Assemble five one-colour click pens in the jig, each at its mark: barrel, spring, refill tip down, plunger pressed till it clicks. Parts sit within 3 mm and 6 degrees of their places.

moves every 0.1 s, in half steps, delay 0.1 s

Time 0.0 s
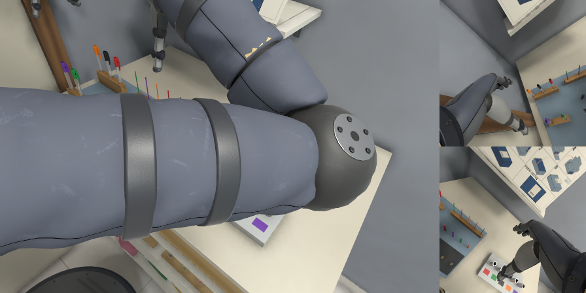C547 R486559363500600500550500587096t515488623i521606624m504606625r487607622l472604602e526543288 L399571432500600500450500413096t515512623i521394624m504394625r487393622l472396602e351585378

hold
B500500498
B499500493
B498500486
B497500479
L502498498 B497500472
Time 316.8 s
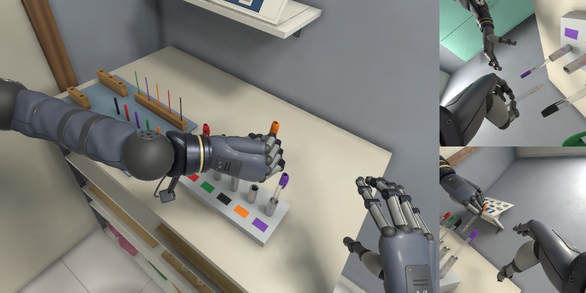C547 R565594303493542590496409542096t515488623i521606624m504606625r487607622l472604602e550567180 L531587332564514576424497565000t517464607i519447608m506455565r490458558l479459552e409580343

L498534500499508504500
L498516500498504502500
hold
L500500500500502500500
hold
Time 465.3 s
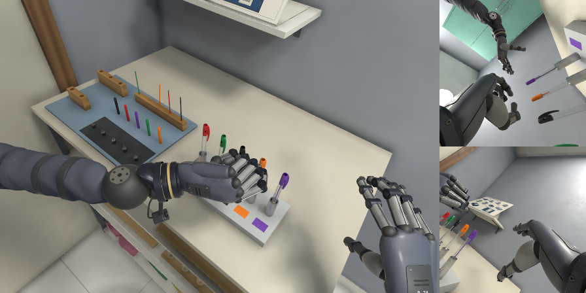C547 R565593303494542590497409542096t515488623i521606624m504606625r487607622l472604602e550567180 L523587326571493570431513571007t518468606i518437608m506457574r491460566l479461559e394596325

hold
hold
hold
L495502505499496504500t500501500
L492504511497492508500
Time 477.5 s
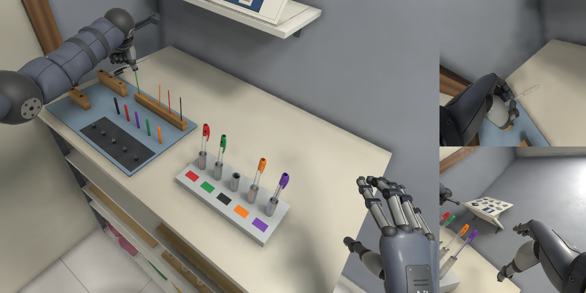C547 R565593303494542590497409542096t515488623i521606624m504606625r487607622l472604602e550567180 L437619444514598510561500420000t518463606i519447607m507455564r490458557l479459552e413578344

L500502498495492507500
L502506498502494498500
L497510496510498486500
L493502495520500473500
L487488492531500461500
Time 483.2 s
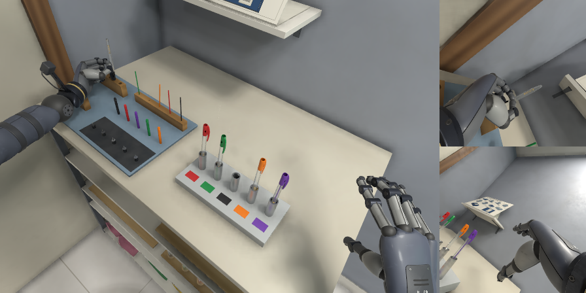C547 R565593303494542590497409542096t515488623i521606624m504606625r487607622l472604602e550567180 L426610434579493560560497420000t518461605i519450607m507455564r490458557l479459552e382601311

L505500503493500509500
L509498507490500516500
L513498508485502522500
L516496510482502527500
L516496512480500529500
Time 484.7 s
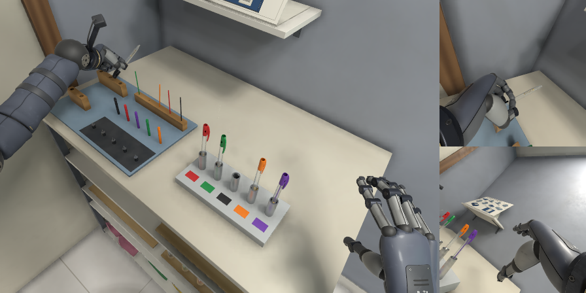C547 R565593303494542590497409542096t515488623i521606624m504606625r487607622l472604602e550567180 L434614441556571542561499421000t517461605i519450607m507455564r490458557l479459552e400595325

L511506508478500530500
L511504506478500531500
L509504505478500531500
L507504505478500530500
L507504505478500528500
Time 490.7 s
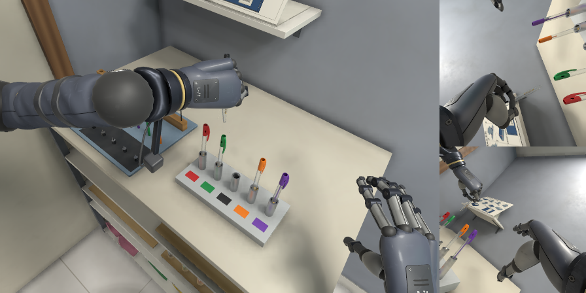C547 R565593303494542590497409542096t515488623i521606624m504606625r487607622l472604602e550567180 L509571355520536591402512516000t517461605i519450607m507455564r490458557l479459552e407581342

L524504468518528499500
L522504470518528499500
L522506470520528501500
L520506473520528501500
L517508479520528501500
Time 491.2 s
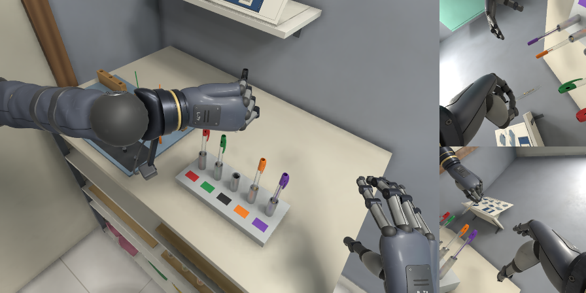C547 R565593303494542590497409542096t515488623i521606624m504606625r487607622l472604602e550567180 L516571346543519588410506543000t517461605i519450607m507455564r490458557l479459552e403580344

L512518484518528501500
L508550483508526503500
L505580481499524506500
L502594486493522507500e473508492
L497588494493520505500
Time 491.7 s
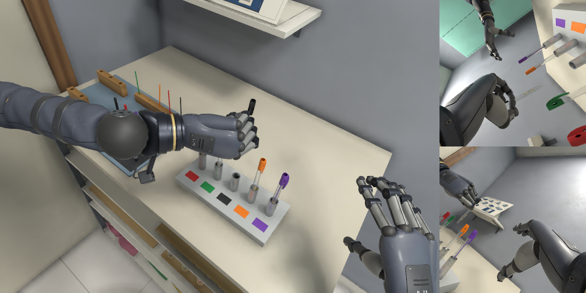C547 R565593303494542590497409542096t515488623i521606624m504606625r487607622l472604602e550567180 L520586340564514576424499564000t517461605i519450607m507455564r490458557l479459552e396579344

L496568499497516505500
L496544499499510504500
L498522498498506502500
hold
hold
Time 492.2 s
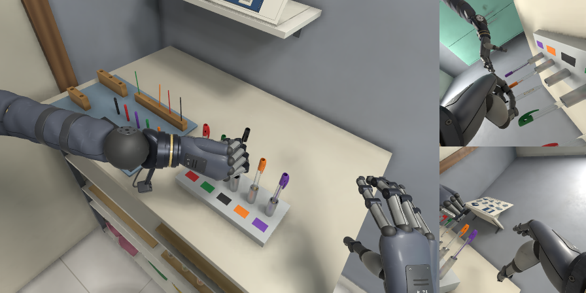C547 R565593303494542590497409542096t515488623i521606624m504606625r487607622l472604602e550567180 L520597340570517569430499571000t517461605i519450607m507455564r490458557l479459552e392581343

hold
L500504502501500496500
L503512504501500492500
L500526502
L500536500
L500538500
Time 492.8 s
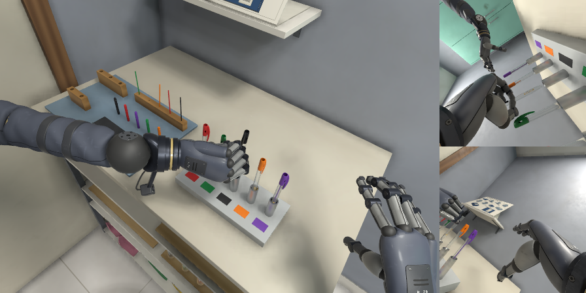C547 R565593303494542590497409542096t515488623i521606624m504606625r487607622l472604602e550567180 L520600340570515569430501571000t517461605i519450607m507455564r490458557l479459552e391585339

L500536500502498498500
L500530498
L500522498502500500500
L500514498
L500512498502500500500
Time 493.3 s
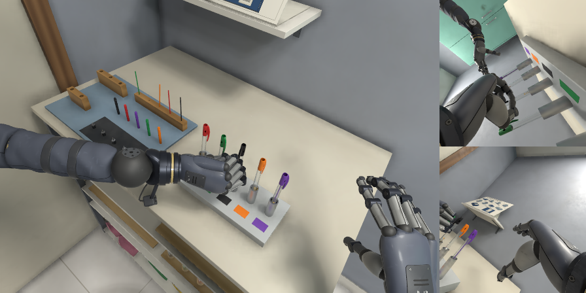C547 R565593303494542590497409542096t515488623i521606624m504606625r487607622l472604602e550567180 L520609340570514570429501571000t517461605i519450607m507455564r490458557l479459552e391592330

L498508500t501500499i500499499m500500502r500500502l501500501
Lt500504500i499493500m500502504l501501504
Lt500508503i498489501m500501508r500500505l500501503
Lt500507502i499489501m500500505r500501503l501502504
Lt500504500i499490501m500499504r500501502l501502503
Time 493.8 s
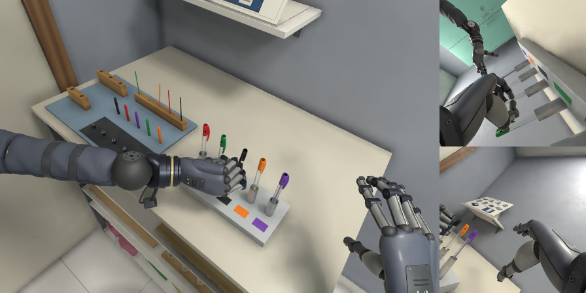C547 R565593303494542590497409542096t515488623i521606624m504606625r487607622l472604602e550567180 L520610340570513570429501571000t517465606i519445607m507457569r490458560l479460555e390593329

Lt500501499i499491501r500500502l500501503
Li498492502m499500502r500500502
Li498492503
Li498492503m500500501r500500502
Li500499501
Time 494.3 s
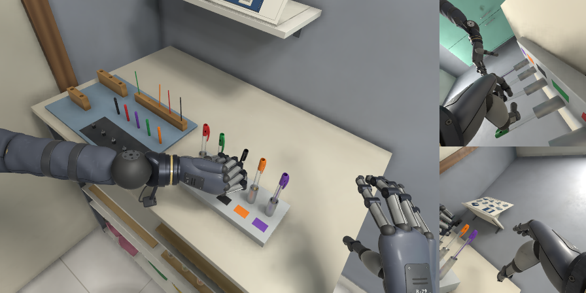C547 R565593303494542590497409542096t515488623i521606624m504606625r487607622l472604602e550567180 L519610340570513570429501571007t517468606i518435608m506456573r490459564l479461559e390593329

Li500504499r500501501
Li501505499r500501501
L500500500
hold
R500498500
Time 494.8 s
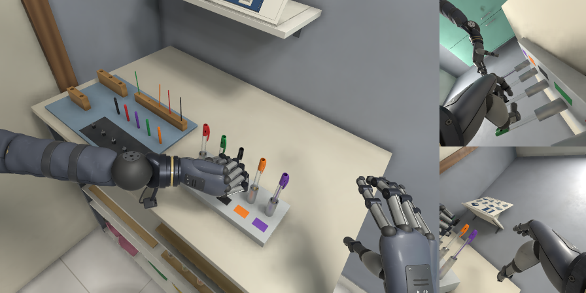C547 R565593303494542590497409542096t515488623i521606624m504606625r487607622l472604602e550567180 L520610340570513570429501571007t517469606i518437608m506456574r491460566l479461559e390593329

R500490500494500499500
R500478498488500498500
R500464498480498499500
R500452498473498498500
R499448496469498496500
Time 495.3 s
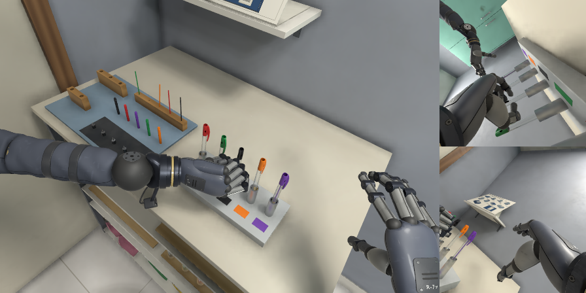C547 R565588303494552585496415552096t515488623i521606624m504606625r487607622l472604602e554556177 L520610340570513570429501571007t517469606i518437608m506456574r491460566l479461559e390593328

R499450496471500498500
R500460498478500499500
R500474498486500498500
hold
hold
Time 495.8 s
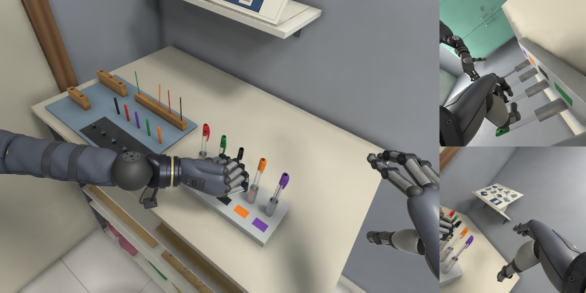C547 R565579302495568573494427568096t515488623i521606624m504606625r487607622l472604602e558543176 L520610340570513570429501571007t517469606i518437608m506456574r491460566l479461559e390593328

R500500500
hold
L498500498
L491500491
L481498481
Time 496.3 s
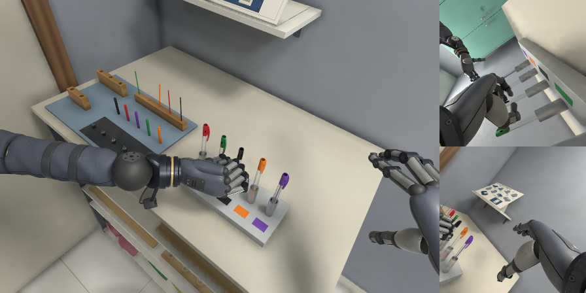C547 R565578301495568573494427568096t515488623i521606624m504606625r487607622l472604602e558542175 L520610339570513570429501571007t517469606i518437608m506456574r491460566l479461559e390593328

L467494468
L462480463
L476446475
L491420493
L500418500
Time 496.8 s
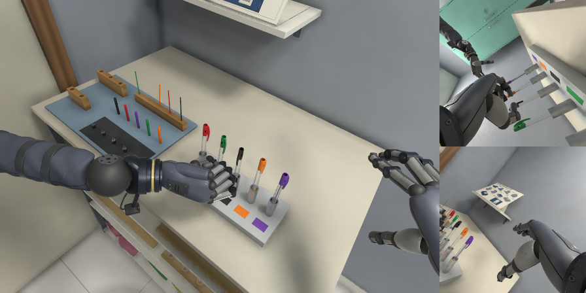C547 R565578301495568573494427568096t515488623i521606624m504606625r487607622l472604602e558542175 L513602333570513570429501571007t517469606i518437608m506456574r491460566l479461559e384591330

L502432500
L502448500
L500466500
L498482500
hold
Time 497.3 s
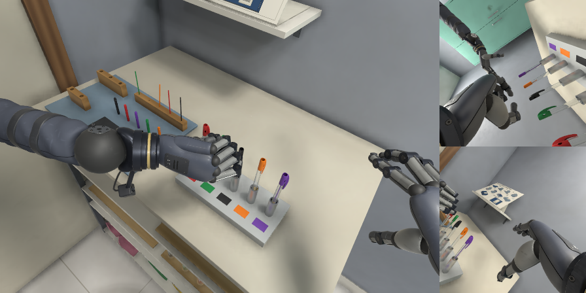C547 R565578301495568573494427568096t515488623i521606624m504606625r487607622l472604602e558542175 L513588333570513570429500571007t517469606i518437608m506456574r491460566l479461559e387582341

hold
hold
Lt500501502i499498503m500500502
Lt501509510i498489512m499499513
Lt500524517i501474517m498489534
Lt499536514i506464512m497461546
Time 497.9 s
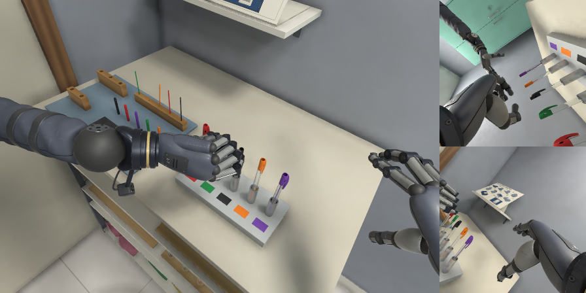C547 R565578301495568573494427568096t515488623i521606624m504606625r487607622l472604602e558542175 L513588333570513570429501571016t518474613i516429617m506456583r491460566l479461559e387582341

Lt500532506i507472503m500446534
Lt498519500m502452515
Lt498508499i502495499m503473502
L500500500
hold
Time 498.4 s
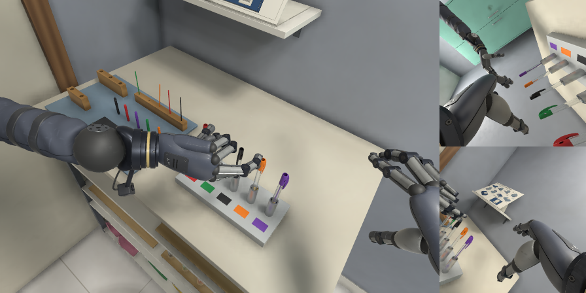C547 R565578301495568573494427568096t515488623i521606624m504606625r487607622l472604602e558542175 L513588333570513570429501571096t516512623i524394624m507395626r491460566l479461559e387582341

Lt499492501i500508501m500504499
L500498500497500505500t500484501i500515501m500511500
L502498502493502509500t500485501i500514501m500512500e512474527
L505496503488502514500t500488500i500512500m500512500
L505496507483502519500t500487500i500512500m500512500
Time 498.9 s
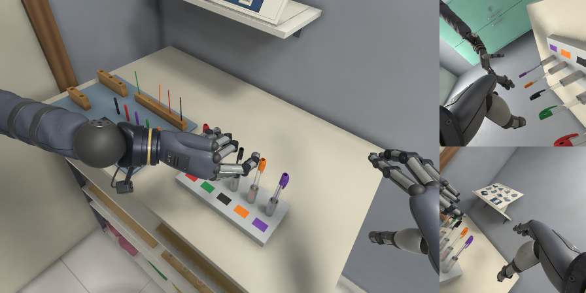C547 R565579301495568573494427568096t515488623i521606624m504606625r487607622l472604602e558542175 L513588333570521569430500571070t515495624i524411626m507408625r491460566l479461559e389577346

L503494508477502526500t500486500i500511500m500512500
L505492507476502528500t500488500i500511500m500512500
L507492507474502528500t500490500i500512500m500512500
L507494507474502528500t500492500i500506500m500512500
L507496507474504528500t500498500i500505500m500505500
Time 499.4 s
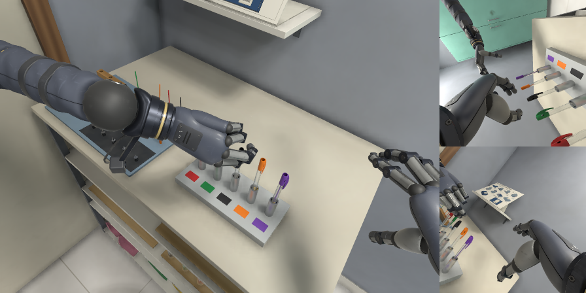C547 R565578301495568573494427568096t515488623i521606624m504606625r487607622l472604602e558542175 L515587335562551560431498573034t515477625i524429626m507427625r491460566l479461559e397560357

L509496509474504528500i500501500
L509496509474502530500t500495499i500506499m500503499r500500499
L507496507474502530500t500498500i500501500m500503500r499500500
L507496507474502528500t500494499i500504499m500503499r500500499
L507498509474502528500t500501500i500499500m500500501r500500501
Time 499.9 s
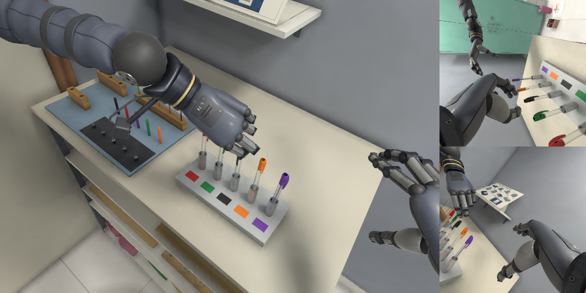C547 R565579301495568573494427568096t515488623i521606624m504606625r487607622l472604602e558542175 L516587336548575545433497575027t515474624i524433625m507432625r490460566l479461559e404546362

L507498509474502528500
L509498507472502528500
L509498509472502528500
L509498509474502528500m500500499
L509498509474502530500
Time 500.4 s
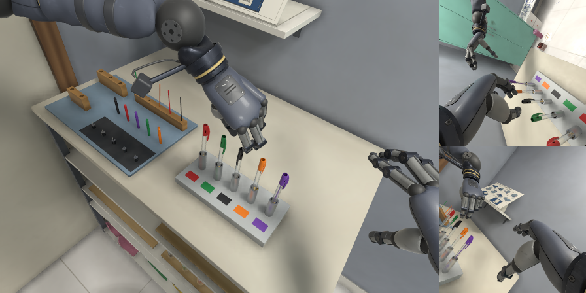C547 R565579301495568573494427568096t515488623i521606624m504606625r487607622l472604602e558542175 L518588338526593524435499576028t515474624i524432625m507431626r490460566l479461559e413538363

L509498509476502528500
L509500507477502526500
L507500505479502523500e547494487
L505500505484502516500
L505500505489502510500
